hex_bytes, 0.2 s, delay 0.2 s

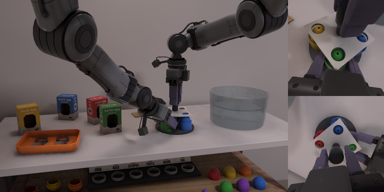R 118 262 948, 0 100 0, -40 0 -92, 40. L 87 339 914, 51 64 58, 75 0 -66, 48. Base. Camera 371, 0 25 97, 100 0 0

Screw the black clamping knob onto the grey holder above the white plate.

809805808800800800FFA80080080080080080092C800800800
